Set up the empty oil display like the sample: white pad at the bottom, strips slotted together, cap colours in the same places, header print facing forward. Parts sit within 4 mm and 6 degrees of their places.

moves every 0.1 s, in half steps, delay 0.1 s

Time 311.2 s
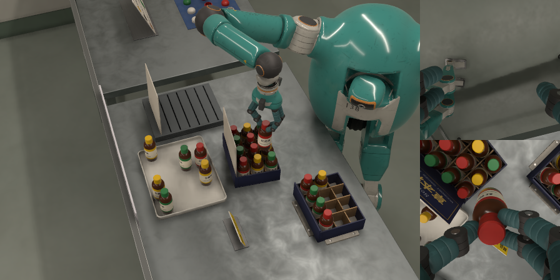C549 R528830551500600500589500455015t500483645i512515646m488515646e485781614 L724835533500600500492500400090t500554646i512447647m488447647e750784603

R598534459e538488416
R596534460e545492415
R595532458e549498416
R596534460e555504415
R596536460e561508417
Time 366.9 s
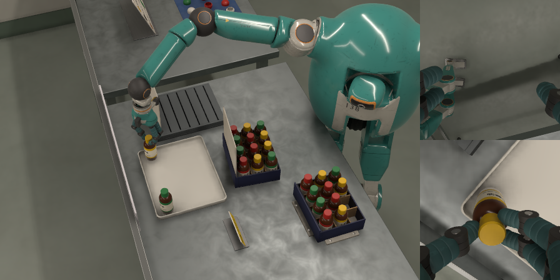C549 R428876584500600500589500454015t500483645i512515646m488516646e479795634 L724835533500600500492500400090t500554646i512447647m488447647e750784603

R541440483
R562440476
R579440470498500501500
R588438466
R589438468
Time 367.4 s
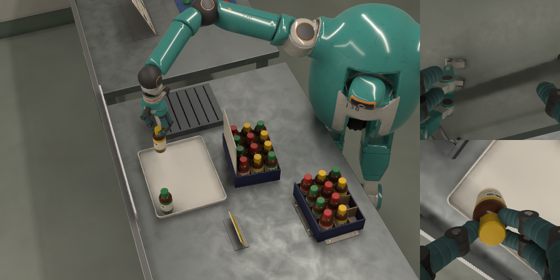C549 R441861579500600500589500454015t500483645i512515646m488516646e481790641 L724835533500600500492500400090t500554646i512447647m488447647e750784603

R589438468
R588440466
R588440466
R588440466
R588438466
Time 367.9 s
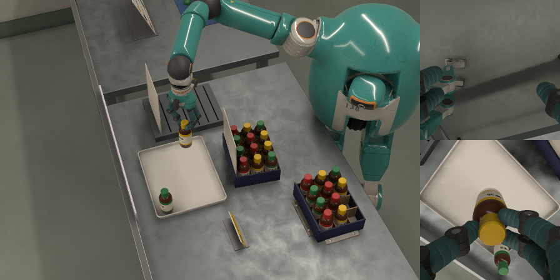C549 R465844570499600500589501454015t500483645i512515646m488516646e482787643 L724835533500600500492500400090t500554646i512447647m488447647e750784603

R590438465
R589440468
R589442468
R592450466
R598462464e505494438 Le500500500
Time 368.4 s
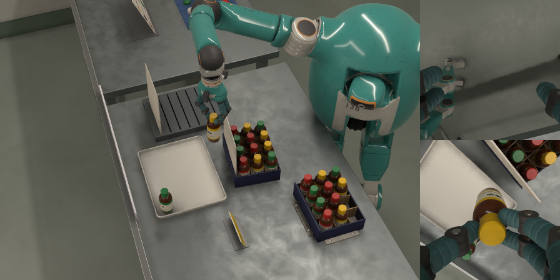C549 R488828561500600500589500454015t500483645i512515646m488516646e481787633 L724835533500600500492500400090t500554646i512447647m488447647e750784603

R601484462
R603500461
R603518461499500498500
R601524462
R600528464
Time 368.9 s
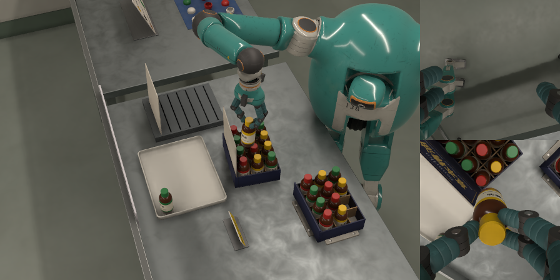C549 R515825551500600500589500454015t500483645i512515646m488516646e483787615 L724835533500600500492500400090t500554646i512447647m488447647e750784603

R602528464e527504421
R602530464e535502418
R601528462
R601530462
R602526464497500499500
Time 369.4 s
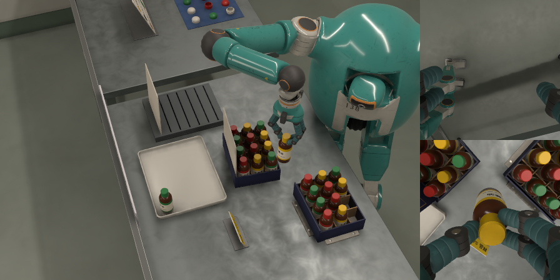C549 R542833541500600501589501454015t500483645i512515646m488516646e491789592 L724835533500600500492500400090t500554646i512447647m488447647e750784603

R602528464
R602528464e567506427
R602530464e572506431
R600530464e576510436
R598536464e580518439
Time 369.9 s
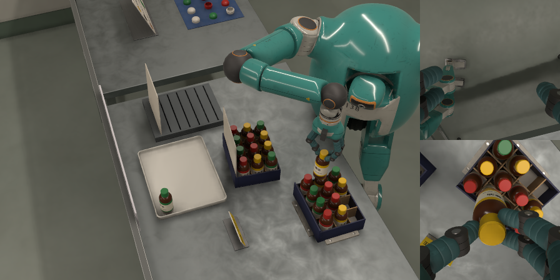C549 R570840530500600500589500454015t500483645i512515646m488516646e508791571 L724835533500600500492500400090t500554646i512447647m488447647e750784603

R590540467e576520449
R564562477e552532465
R534580488e526540479
R512574497
R502556499
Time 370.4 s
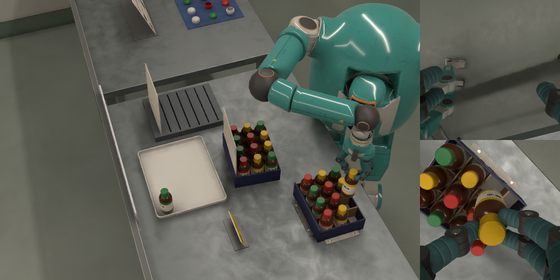C549 R589855523499600500589501454015t500483645i512516646m488516646e524798559 L724835533500600500492500400090t500554646i512447647m488447647e750784603

R500530500
hold
hold
hold
Rt500515494m500487495
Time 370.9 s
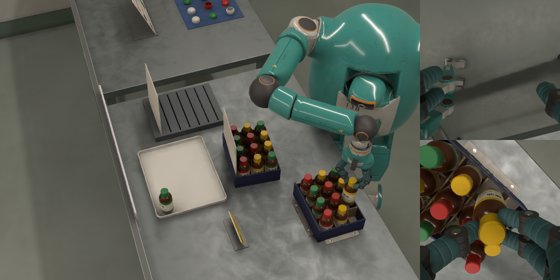C549 R590863523500600500589500454015t500483645i512516646m488516646e524802558 L724835533500600500492500400090t500554646i512447647m488447647e750784603

hold
R498504501501500497500
R497512499502500495500
R497520499501500493500
R497524499
R498532501
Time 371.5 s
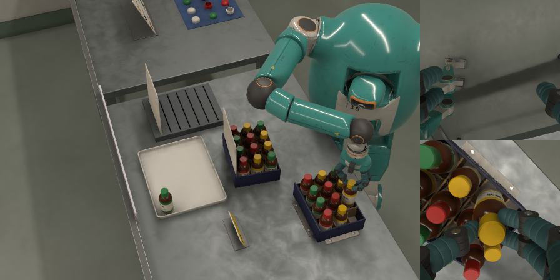C549 R589866523503600501589497454015t500483645i512515646m488516646e523804559 L724835533500600500492500400090t500554646i512447647m488447647e750784603

R501542502
R503546501
R500546500
R500534500
R500516500
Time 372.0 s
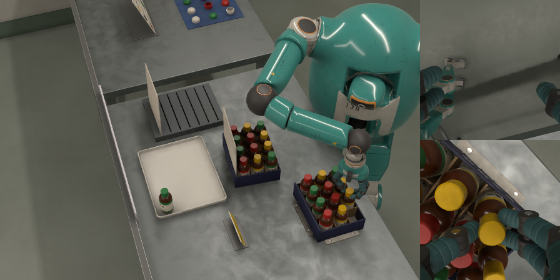C549 R589877523503600501589497454015t500483645i512515646m488516646e523811558 L724835533500600500492500400090t500554646i512447647m488447647e750784603

R500502500t500508498i500493498m500493498
Rt500499500i500499500m500500501
Rt500499500i500501500m500502500
Rt500498500i500503500m500503500
Rt500497500i500504500m500504500
Rt500493500i500508500m500507500
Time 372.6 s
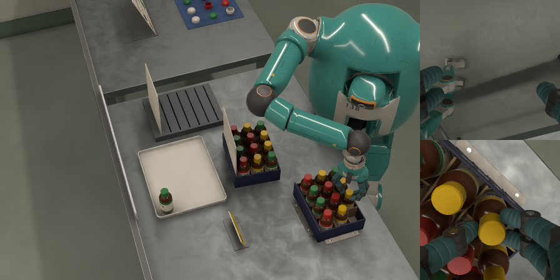C549 R589878523503600501589497454020t500481645i512518647m488518647e523812558 L724835533500600500492500400090t500554646i512447647m488447647e750784603

Rt500494500
Ri500504500
hold
hold
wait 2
R500478500
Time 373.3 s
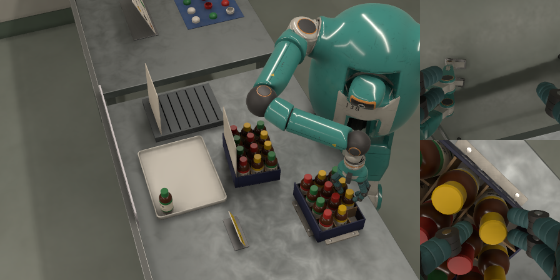C549 R589878523503600501589497454033t500475645i512524647m488524647e522812558 L724835533500600500492500400090t500554646i512447647m488447647e750784603

R497456499
R487446500e490464507
R472454502
R439470502
R406488502
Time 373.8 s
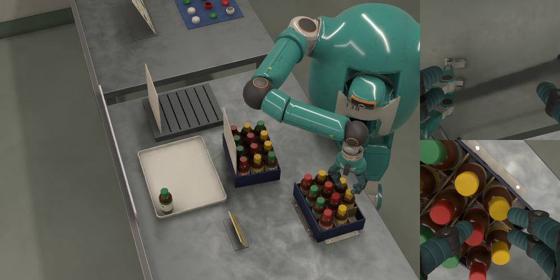C549 R585867523503600500589497454033t500475645i512524647m488524647e520806560 L724835533500600500492500400090t500554646i512447647m488447647e750784603

R389498503501500502500
R389500503
R391500502e438490555
R391500502
R389500503501500502500
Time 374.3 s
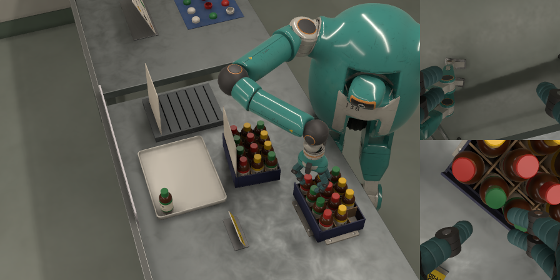C549 R556867524503600500589497454033t500475645i512524647m488524647e502804573 L724835533500600500492500400090t500554646i512447647m488447647e750784603

R389500503
R389498503
R391498502
R391500502501500502500
R391500502e476490544
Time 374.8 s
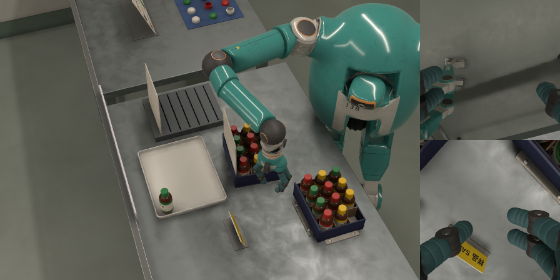C549 R526866525503600501589498454033t500475645i512524647m488524647e490803589 L724835533500600500492500400090t500554646i512447647m488447647e750784603

R389500503499500503500e479490541
R389498503e482492537
R390500505
R391498502501500502500
R391500502
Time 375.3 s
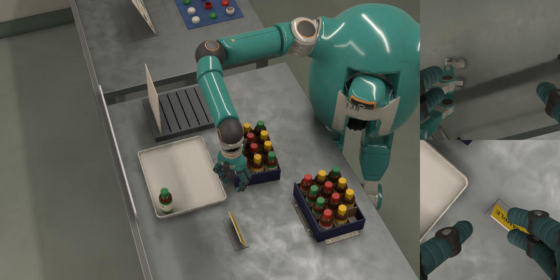C549 R496866526502600500589498454033t500475645i512524647m488524647e484802599 L724835533500600500492500400090t500554646i512447647m488447647e750784603

R391500502
R389498503499500503500
R389498503
R391500502
R393500501501500502500
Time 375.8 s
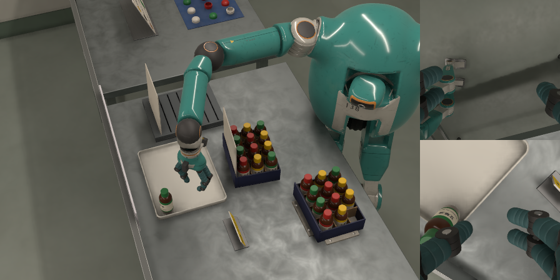C549 R467866527501600500589499454033t500475645i512524647m488524647e484804600 L724835533500600500492500400090t500554646i512447647m488447647e750784603

R402500502
R415504502
R441518501
R471534500
R489532501
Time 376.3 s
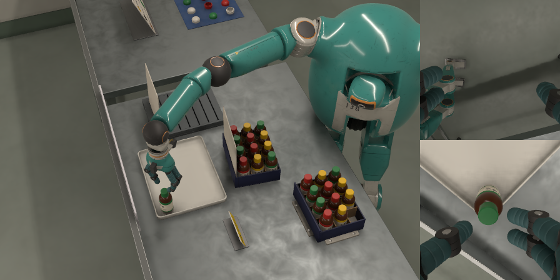C549 R446869528501600500589499454033t500474645i512524647m488524647e489809589 L724835533500600500492500400090t500554646i512447647m488447647e750784603

hold
R500502500
R500500500501500502500
hold
hold
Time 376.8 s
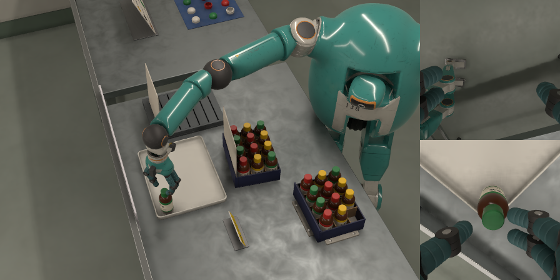C549 R445872528500600500589500454033t500474645i512524647m488524647e490812588 L724835533500600500492500400090t500554646i512447647m488447647e750784603

R502504499
R504510498
R502518499
R502522499
R500524500
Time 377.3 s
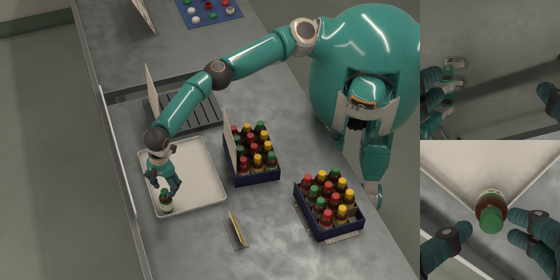C549 R445874528500600500589500454033t500474645i512524647m488524647e490813588 L724835533500600500492500400090t500554646i512447647m488447647e750784603

R500524500
R500518500
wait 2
Rt500501500i500498500m500498500
Rt500505500i500494500m500495500
hold
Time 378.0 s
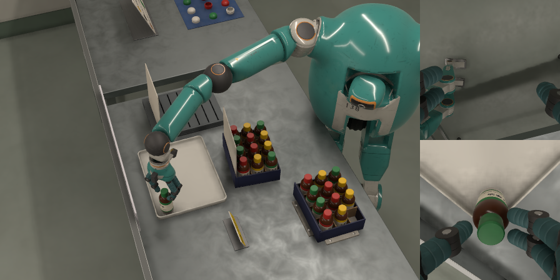C549 R445879528500600500589500454033t500475645i512524647m488524647e490815588 L724835533500600500492500400090t500554646i512447647m488447647e750784603

Rt500505500i500494500m500495500
Rt500505500i500494500m500495500
Rt500505500i500494500m500495500
Rt500500501i500494500m500495500
Rt500501500i500498499m500499500
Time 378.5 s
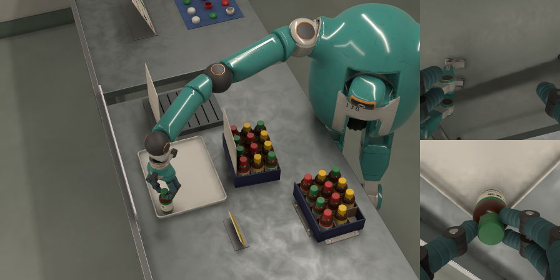C549 R445878528500600500589500454018t500481646i512516647m488517647e490815588 L724835533500600500492500400090t500554646i512447647m488447647e750784603

Rt500508497i500494497m500495498
Rt500516493i500490495m500491496
Rt500519492i500486495m500488495
R500482500i500486495e499482503
R500458500m500488495
R517448499
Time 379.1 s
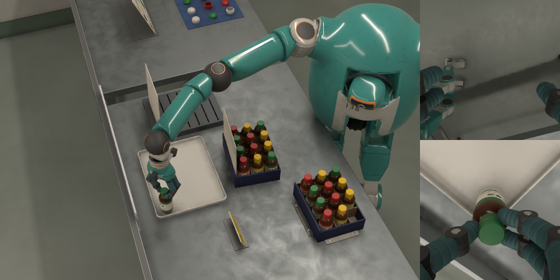C549 R445876528500600500589500454015t500483645i512515647m488515646e490814588 L724835533500600500492500400090t500554646i512447647m488447647e750784603

R542454496
R570464494
R593472492
R605476489
R609474487497500499500
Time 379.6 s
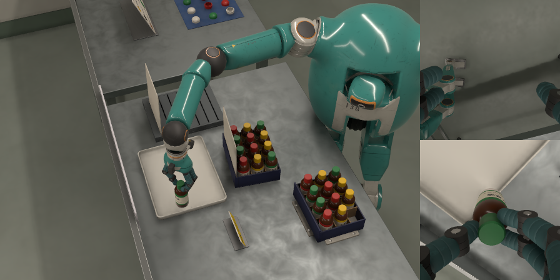C549 R462866526499600500589501454015t500483645i512515647m488515646e485806596 L724835533500600500492500400090t500554646i512447647m488447647e750784603

R608476490e498476510
R608476490
R608476490
R609476489
R608476490
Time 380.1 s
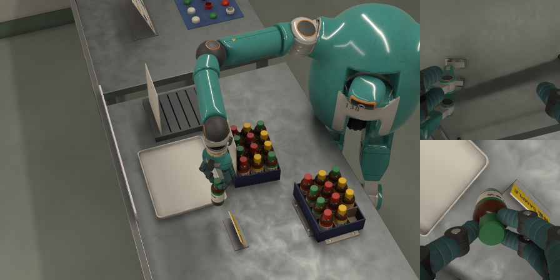C549 R491859523499600500589500454015t500483645i512515647m488515646e485801598 L724835533500600500492500400090t500554646i512447647m488447647e750784603

R607476488
R607474488e522486466
R608476490e526486461
R608476490e529490458
R608476490e534492454
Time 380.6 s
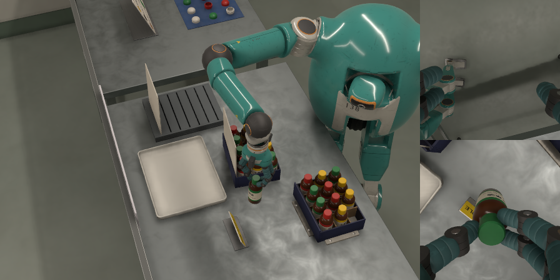C549 R520853520499600500589501454015t500483645i512515647m488515646e490798589 L724835533500600500492500400090t500554646i512447647m488447647e750784603

R607478488e539490451
R607476488
R608478490499500498500
R608484490
R608490490
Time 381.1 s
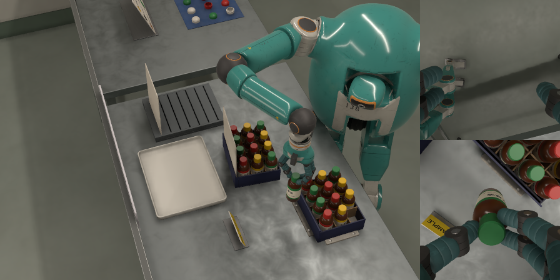C549 R548847517500600500589500454015t500483645i512515647m488515646e501796576 L724835533500600500492500400090t500554646i512447647m488447647e750784603

R609496489e565492450
R609498489
R609500489
R608504490
R608508490
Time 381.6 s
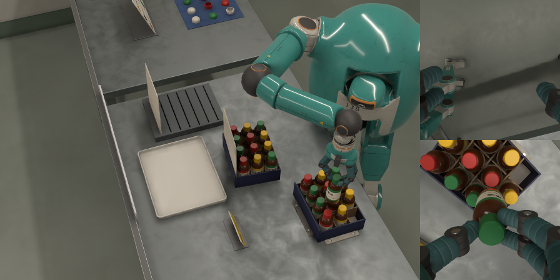C549 R578847513500600500589500454015t500483645i512515647m488515646e519795562 L724835533500600500492500400090t500554646i512447647m488447647e750784603

R584532492e564512471
R551564496e535526481
R519574498
R504562500
R500536500
